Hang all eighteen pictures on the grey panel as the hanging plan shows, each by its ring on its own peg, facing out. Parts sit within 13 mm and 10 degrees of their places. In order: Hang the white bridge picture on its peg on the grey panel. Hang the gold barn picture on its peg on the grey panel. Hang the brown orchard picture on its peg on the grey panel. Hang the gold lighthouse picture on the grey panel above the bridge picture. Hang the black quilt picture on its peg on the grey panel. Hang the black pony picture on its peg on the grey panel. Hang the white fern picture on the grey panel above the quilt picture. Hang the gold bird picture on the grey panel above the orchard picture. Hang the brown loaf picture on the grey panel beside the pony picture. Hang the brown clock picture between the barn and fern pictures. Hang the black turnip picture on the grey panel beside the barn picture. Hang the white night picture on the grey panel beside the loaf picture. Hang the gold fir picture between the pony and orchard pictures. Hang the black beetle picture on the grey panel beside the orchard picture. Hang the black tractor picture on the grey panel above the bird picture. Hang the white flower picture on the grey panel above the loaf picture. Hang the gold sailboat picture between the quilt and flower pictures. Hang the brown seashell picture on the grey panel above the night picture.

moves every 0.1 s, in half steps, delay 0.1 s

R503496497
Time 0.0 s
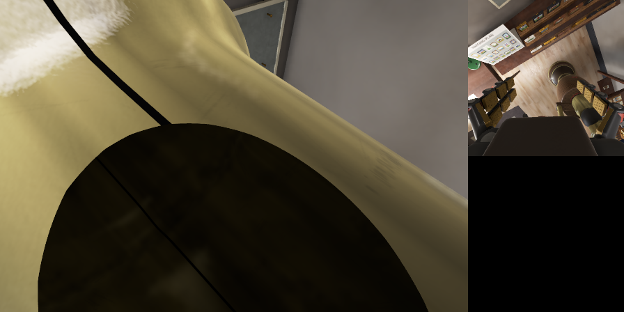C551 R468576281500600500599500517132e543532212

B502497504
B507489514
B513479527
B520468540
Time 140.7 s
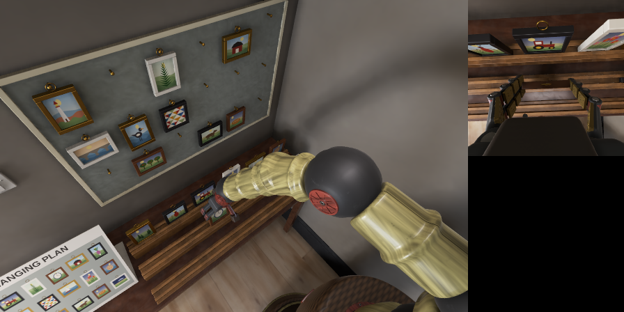C551 R485726362481595525580500560099e544579299

R501502498
hold
R502502499
R504502499
hold
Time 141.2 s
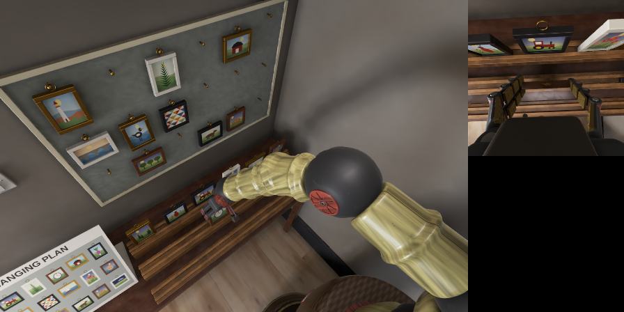C551 R485726362481595526580500560099e544579299

R506500498
hold
R504502499
hold
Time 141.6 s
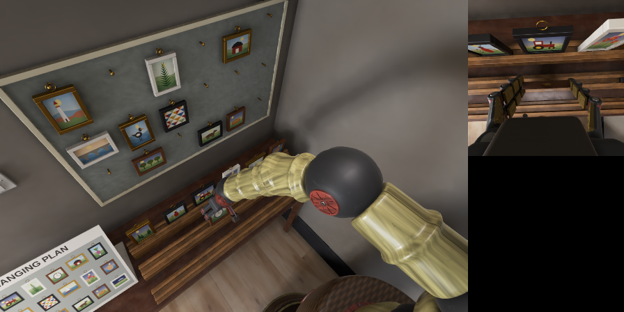C551 R485726362481595526580500560099e544579298

R504504499500502500500
hold
R506502498
R508502500
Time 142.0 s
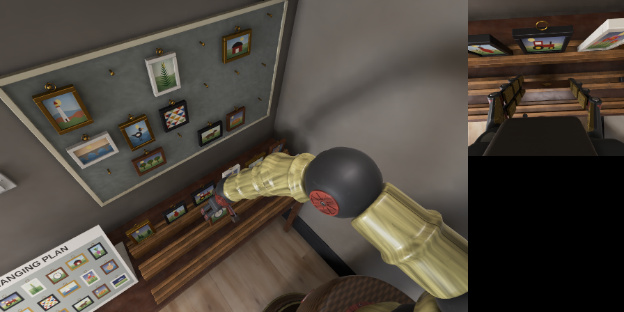C551 R485726362481595526581500559099e544579299

R510502499
R512502497
R512502497
hold
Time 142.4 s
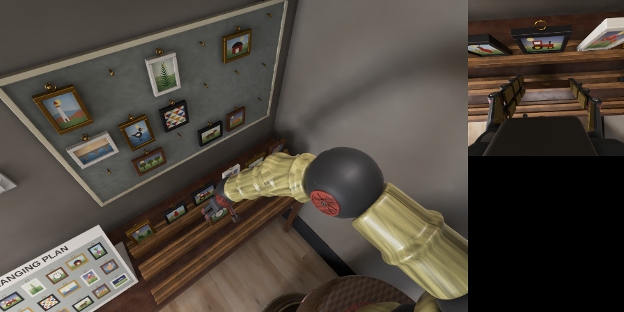C551 R485726362481595526581500559099e545578298

R507502496
hold
hold
R503496497
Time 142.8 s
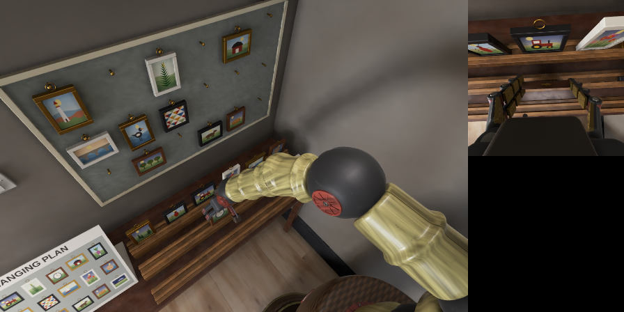C551 R486726362481594527581500559099e545578298

R505494496
R499496504492500494500
R493496512486498489500
R489500518484498488500
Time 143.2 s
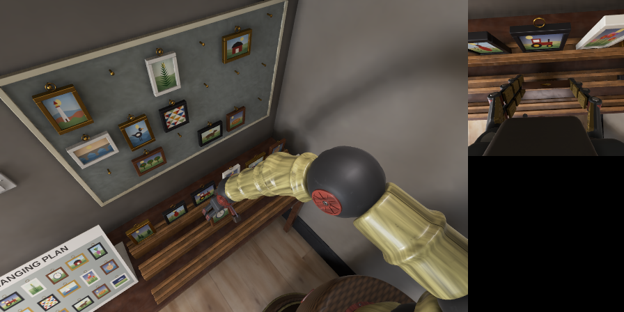C551 R486726362482595524581500559099e544578299

R491502517487500491500
R497498509492500494500
R502496501
hold
